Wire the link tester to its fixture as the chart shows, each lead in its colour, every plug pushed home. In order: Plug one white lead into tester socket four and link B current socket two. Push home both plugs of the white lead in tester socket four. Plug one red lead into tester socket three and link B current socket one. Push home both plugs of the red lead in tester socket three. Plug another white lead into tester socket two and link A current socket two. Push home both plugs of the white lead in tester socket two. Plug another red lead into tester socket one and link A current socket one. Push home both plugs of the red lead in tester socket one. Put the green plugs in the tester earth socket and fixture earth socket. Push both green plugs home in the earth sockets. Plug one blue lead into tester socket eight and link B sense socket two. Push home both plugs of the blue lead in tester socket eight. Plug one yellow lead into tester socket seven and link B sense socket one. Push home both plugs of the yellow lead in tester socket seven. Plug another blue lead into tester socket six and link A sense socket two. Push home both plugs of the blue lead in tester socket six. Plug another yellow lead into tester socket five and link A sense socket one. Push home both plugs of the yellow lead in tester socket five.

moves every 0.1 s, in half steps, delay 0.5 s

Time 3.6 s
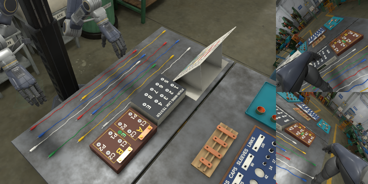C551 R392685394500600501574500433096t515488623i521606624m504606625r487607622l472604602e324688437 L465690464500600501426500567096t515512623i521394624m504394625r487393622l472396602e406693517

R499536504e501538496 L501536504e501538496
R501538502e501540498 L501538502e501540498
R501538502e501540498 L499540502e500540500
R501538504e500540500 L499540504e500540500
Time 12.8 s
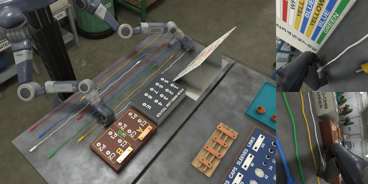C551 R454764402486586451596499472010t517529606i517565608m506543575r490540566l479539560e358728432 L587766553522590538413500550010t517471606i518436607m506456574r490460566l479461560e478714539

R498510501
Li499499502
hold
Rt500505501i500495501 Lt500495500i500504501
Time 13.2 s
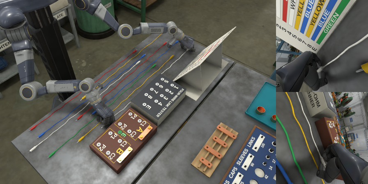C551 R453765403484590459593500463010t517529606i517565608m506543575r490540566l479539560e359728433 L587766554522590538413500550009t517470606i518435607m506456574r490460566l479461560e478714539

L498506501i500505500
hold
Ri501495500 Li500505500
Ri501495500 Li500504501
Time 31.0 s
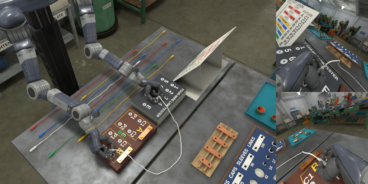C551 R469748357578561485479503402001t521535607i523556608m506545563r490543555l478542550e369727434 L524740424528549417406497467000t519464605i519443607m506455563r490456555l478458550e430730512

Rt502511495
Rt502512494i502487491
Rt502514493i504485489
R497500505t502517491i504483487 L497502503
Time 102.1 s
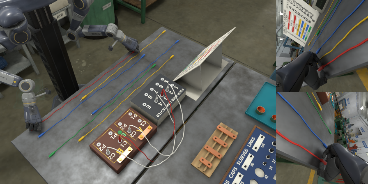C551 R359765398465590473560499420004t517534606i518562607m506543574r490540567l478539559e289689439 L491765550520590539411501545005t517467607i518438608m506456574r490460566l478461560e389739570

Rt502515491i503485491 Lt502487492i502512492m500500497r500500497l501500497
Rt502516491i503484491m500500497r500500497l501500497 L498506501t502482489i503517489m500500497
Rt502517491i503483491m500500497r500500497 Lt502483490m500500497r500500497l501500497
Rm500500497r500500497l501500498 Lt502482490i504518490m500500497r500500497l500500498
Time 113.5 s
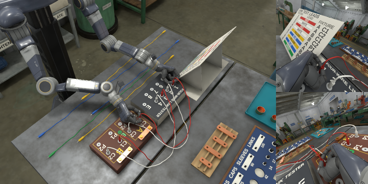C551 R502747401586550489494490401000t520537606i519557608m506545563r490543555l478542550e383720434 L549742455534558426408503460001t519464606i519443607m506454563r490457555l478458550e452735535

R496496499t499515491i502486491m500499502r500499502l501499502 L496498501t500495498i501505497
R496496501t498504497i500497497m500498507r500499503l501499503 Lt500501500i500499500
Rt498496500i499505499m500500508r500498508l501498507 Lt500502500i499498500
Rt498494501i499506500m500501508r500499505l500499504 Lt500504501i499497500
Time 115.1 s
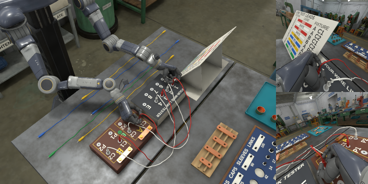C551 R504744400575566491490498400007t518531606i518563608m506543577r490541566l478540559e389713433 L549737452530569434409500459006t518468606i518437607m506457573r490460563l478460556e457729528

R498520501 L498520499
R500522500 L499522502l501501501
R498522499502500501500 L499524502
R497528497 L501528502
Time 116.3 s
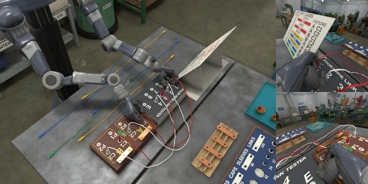C551 R505747406572569492491499400007t518531606i519562607m506543573r490540566l479539560e393712436 L545741451531569434409502459006t517469606i519439607m507457573r490460566l479461560e454731529

R499526496t499496501i497507502m499501504 L503526503t500504500i497492502
R499506496t498494501i496509501 L503506503t500505501i496490502
R500486494t498493502i496509501 L503486503t500504500i496490501
R500478485t499497500i496508501e499486487 L511480505i496491501
R496476482t500500499i497505500 L514476508
R485482486i500498499m500500501 L509480519i500502499
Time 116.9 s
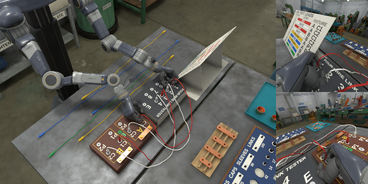C551 R505747406572569492491498400007t518531606i518562607m506543573r490540566l479539560e393712436 L545741451531569434409502459008t517470606i518438607m506457574r490460566l479461560e454731529

R471488486i501496499m501500500 L504488532i501505499m500500499
R454488494i501496499m501500498 L495488548
R441482503 L486482558
R438468508i500499500m500500498 L487470563
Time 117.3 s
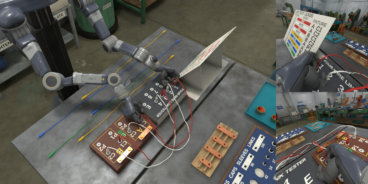C551 R505744403571570493490500401018t517525607i516572609m506544576r490540566l479539560e393711434 L547738451530570435409500459017t517474606i516427609m506456576r490460566l479461560e456730528

R440456507499500502500t501502500i500496500e456508480 L492458560502502501500t500498500i500504499
R440460499498496508500t501503500e457500476 L490462551509506498500t500499500m500500499l500500499
R438470492494490515500t501504498i501495498m500500499r500500499l500500499e455498475 L485472540517512498500t500492497i501509496m500500497r500500497l500500498
R432480484492486521500t500502500i500499500m499500500r499500500l500501500e451494474 L482480535524518496500t500499500i500501500m500501500r499500500l500500499
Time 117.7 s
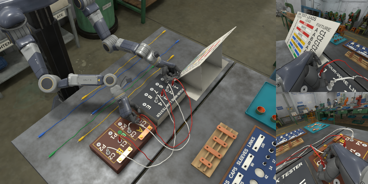C551 R498742401572569493490500401016t517526606i517569608m506544576r490540566l479539560e384714430 L547736459530570435409500459015t517474606i517432608m506456575r490460566l479461560e454733533

R426486476491482525500t500503499i501496499m500500499r500500499l500500499e445490473 L479484538528522495500t500494498i501506498m500500499r500500499l500500499
R425492472488480528500t500507498i501492497m500500497r500500497l500500498e443488474 L477492539530522496500t500502502i499497502m500500502r500500501l500500501
R423496469488480528500t500499501i500501501m500500501r500500501l500500501e444488477 L479498540528522497500m500500501r500500501
R426500468490482528500r500500501l500500501e444486479 L479502540528522497500
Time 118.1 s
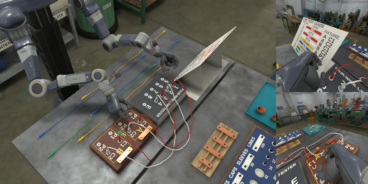C551 R485734402569572493492498400012t517528606i517565608m506544574r490540566l479539560e373716425 L545728471528572437408503462012t517472606i518435607m506456574r490460566l479461559e454734537

R426502468490482528500m500500502r500500502e445482481 L477506539530522496500
R426502466488482528500e444480485 L477508539530522496500
R426504466488482528500e445480487 L477510539528522495500
R426504466490482528500e447480488 L478514537528522495500
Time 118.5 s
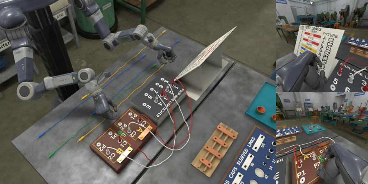C551 R466732395553585495509489401003t518533605i519559606m506544572r490540564l479539558e360714420 L540726481521585451403513481008t517469606i518437607m506457574r490460566l479461559e455735541

R426506466490482528500e449478490 L480518536528522497500
R428510466490480528500e448478494 L481524532528522497500
R429512464488480528500e449478497 L482526530528520495500
R430516467489482526500e453478498 L484530529530520496500
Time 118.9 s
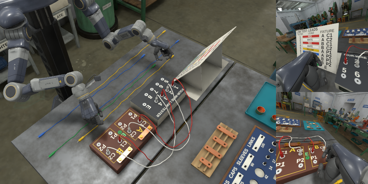C551 R451733389537593494523485404010t517529607i518564608m506544574r490540566l478539559e348710416 L536728489517592466402518499009t517471607i518436608m506457574r490460566l479461559e454737545

R430518469491482527500 L485532527530522496500
R430522467490482528500 L485534525528522495500
R432524467488482528500 L487534525528522495500
R434530470488482528500e461482506 L488536522528522495500
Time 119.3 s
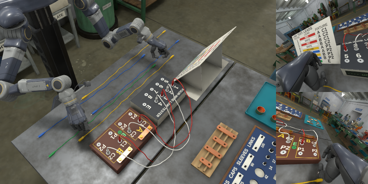C551 R435735381517598491540484410010t517529607i518564608m506544574r490540566l478539559e336705415 L531733497516597484404519519009t517471607i518436608m506457574r490460566l479461559e451739549

R433534472488482528500e463482507 L489538520528522495500
R435538472488482528500e467486508 L489540520530520498500
R439540473491482527500e473488507 L489540518528520497500
R446540477491484525500 L490538514526520497500
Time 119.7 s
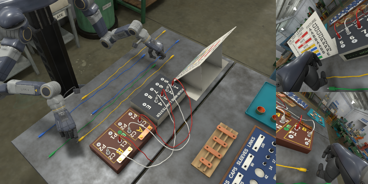C551 R419740373498599484555487418010t517529607i518564608m506544574r490540566l478539559e326702416 L528740503518598503409516538009t517471607i518436608m506457574r490460566l479461559e447741553

R453538481492486521500 L492534514522516496500
R464532486494490513500 L495530511516512496500
R475524491497496505500 L495526511511508499500
R486514496 L496514507
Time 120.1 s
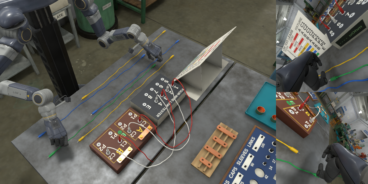C551 R402749365479594473570495428010t517529607i518564608m506544574r490540566l478539559e318698418 L526750509524594523418507557009t517471607i518436608m506457574r490460566l479461559e443743555

hold
L499500502500500500500
hold
hold
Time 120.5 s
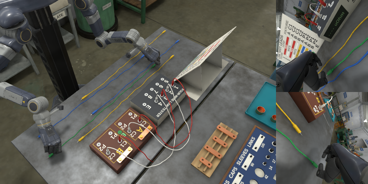C551 R393756361471590467575500434010t517529607i518564608m506544574r490540566l478539559e314699420 L524756511529590533425500566009t517471607i518436608m506457574r490460566l479461559e438744557

hold
hold
R501498504
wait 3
R499510502500498500500 L499512502
R499524502 L501524504
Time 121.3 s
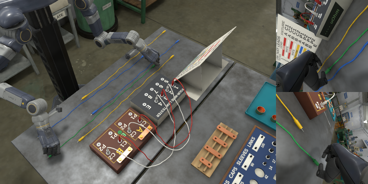C551 R393757361471590467575500434010t517529607i518564608m506544574r490540566l478539559e314699420 L524757511529590533425500566009t517471607i518436608m506457574r490460566l479461559e438744557

R498532499499498502500 L501534504
R498534499e508512502 L501536502
R499528502e506510502 L499530502
R499518502e504508501 L499518502
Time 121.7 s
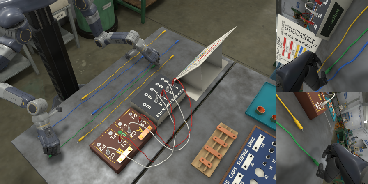C551 R393758361471590467575500434010t517529607i518564608m506544574r490540566l478539559e314700421 L524758511529590533425500566009t517471607i518436608m506457574r490460566l479461559e437744557

R499508504 L499508502
R499506504
hold
Rt500504500i500496501 Lt500496500i500504500
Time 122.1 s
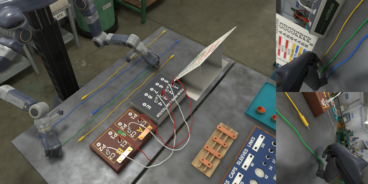C551 R393765360471590467576501435010t517529607i518564608m506544574r490540566l478539559e315702421 L525765512529590533425500566009t517471607i518436608m506457574r490460566l479461559e434745558

Rt500505500 Lt500495500
Ri500496501
Ri500495500 Li500504501
Rt500502500
Ri500496501 Lt500499500i500504501
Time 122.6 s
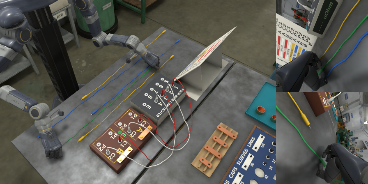C551 R393765360471590466576500435010t517529606i518564607m506544574r490540566l478539559e315703421 L525766512529590533425500566009t517470606i518436607m506457574r490460566l479461559e434745558

Rt501500499i500498500 Li500499500
Rt502508495i502491495m500500498r500501498l501500498 Lt501495497i501506497m500500499r500500499l500500499
Rt502516491i503485491m500500497r500500497 Lt502488493i502512493m500500497r500500497l501500497
Rt502518490i503484490m500500497r500500497l501500497 Lt503483489i504518489
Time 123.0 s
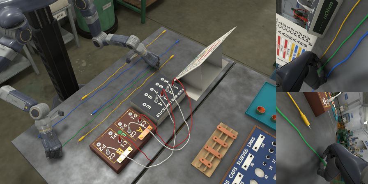C551 R393765360471590466576500435002t517534606i518559607m506543574r490540566l478539559e316703421 L525766512529590533425500566002t517466606i518440607m506457574r490460566l479461559e434745558

Rt502519489i503482490m500500497r500500497 Li504517490m500500497r500500497l501499497
Rm500500497r500500497l501500498 Lt503482489i504518490m500500497r500500497l501500498
Ri503482489m500500497r500500497l500500498 Lm500500497l500500498
Rm500500497r500500497l500500498 Li504518489m500500497r500500497l500500498
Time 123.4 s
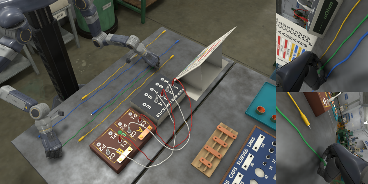C551 R393765360471590466576500435001t518535605i519558606m506543573r490540565l479539558e316703421 L525766512529590533425500566000t517464605i518441606m506457574r490460566l478461559e434745558

Lm500500497l500500498
R499504504500500500500t503519488m500500497r500501497l500501498 L498504501500502500500m500500497r500499497l500499498
R500492506499500498500 L494492498497500497500
R504476509496500493500 L491476495493500494500m500500497r500499498l500499498
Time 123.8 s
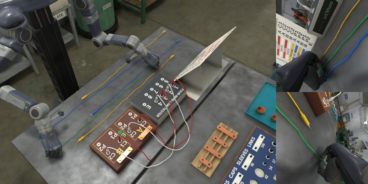C551 R393765360471590466576500435000t518535606i519558607m506544569r490540561l479539556e315703421 L525766512529590533425500566000t517464606i518442607m506457570r490460562l479461555e434745558

R507450512488502482500t502517489i503483489m500501498r500501498l500501498 L488452491485500488500t502483489i504516490m500499498r500499498
R510432517484502475500t501513492i502487492m500501498 L485432488476498481500t501488493i503512493m500499498l500499498
R513420522478502465500t500509495i501492495m500501498e466526543 L480420482467494475500t500492496i502508496m500499498r500499498
R517416523475504456500t501510494i500490494m500501499r499501499l500501499 L479416478461494469500t500492495m500499499r499499499l500499499
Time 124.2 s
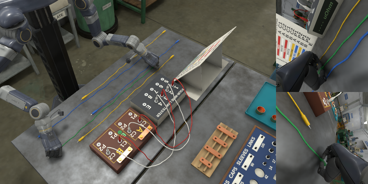C551 R393765361472590466576499435000t517535606i519558607m506544565r490541558l479540553e315703422 L525765512530590532425501566000t517464606i518442607m506457566r490460558l479460553e434745558

R517416521472504451500t502512494i500488493r499502499 L479418478458494464500r499498499l500499500
R518418519472504451500t503514492i503486491 L478420475456492463500t500489494i501510494
R516418510474506450500t502516491i503485490r500501500 L475418462454492469500t501488493i501512492r500499500
R515416500480508449500t503518489i504483488e529566564 L472418451453492473500t502486492i503514491
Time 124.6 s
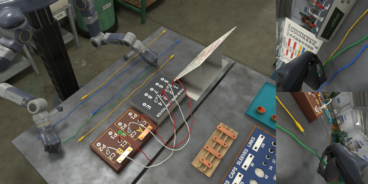C551 R396752364488589456573477435000t517536606i521557608m506545563r490542556l478541551e308707429 L522752507542589517425523563000t518464606i518443607m506456563r490458556l478459550e428746559

R512418485490508452500i504482488l500500501e533544532 L469420438453492481500
R510420472498508454500e532526502 L466422427455492492500
R506426460505508458500 L466424418456492501500t503485491i503516489
R504430453512506462500 L466430416459492508500t503483490i504517488
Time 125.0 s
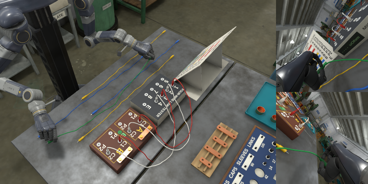C551 R401733366518577439555441441000t518536606i519557607m506545562r490543555l478542550e307723446 L517733500563577492433559545000t517464605i520443607m506455562r490457555l478458550e417746562

R499434448518506463500t502516491i504484489l501500500 L465434414461494514500
R498436446523506467500t502512494i503488492l501500499 L464436412462494519500e594466420
R499438442525504467500t501507497i502492495m500500499r500500499 L465438408463496521500
R501438440527504468500t501508496i502491494e509442436 L469440409465498524500
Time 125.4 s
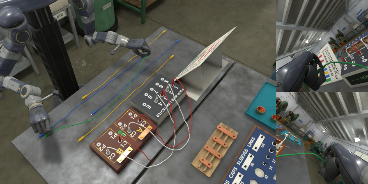C551 R404717362537567435531425441000t518536605i519557607m506545562r490543556l478542551e313728447 L511717486570566475437575521000t517464605i519443607m506455562r490457555l478458550e426746559

R504442439530504467500m500500501e513440437 L475444406464500528500
R511442437532504467500t501511495i502489493m500500501l500500501e522440440 L482444404464500528500
R518446434534506466500t501509496i502491494e536442443 L493448403463504529500
R526450433535506464500t501511495i502489493r500500501e545444448 L509452403462508533500
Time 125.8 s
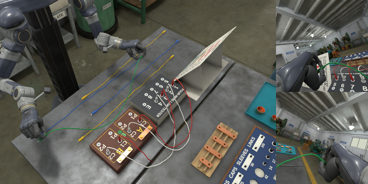C551 R405703349552565444508431428000t518536606i518557608m506545562r490543556l478542550e316720434 L504703465565564459428570495000t517463605i519443607m506455562r490457555l478458550e445740541

R540462434534506466500t502513493i503487491e559450452 L534464405462514535500
R554476436536504466500t502515492i503486490e574454456 L557476410463520536500
R569488442535504468500t502516491i504484489e585458463 L578488417466524534500
R580496449530504473500t502518489i504482487e591458469 L592496427471526532500
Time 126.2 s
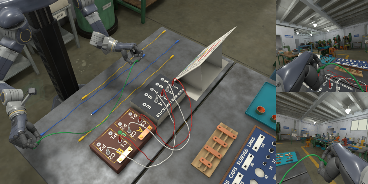C551 R408689333568561459488454412000t518536606i519557608m506545562r490543555l478542551e320706421 L498689439550561439415547477000t517463605i519443607m506455562r490457555l478458550e452727520

R594502465522504479500e597460476 L595500432477522525500
R604502482516504486500e601464488 L589500439483514516500
R607514512e586480496 L566510454490508508500
R601526540500504500500e565502505 L547522471
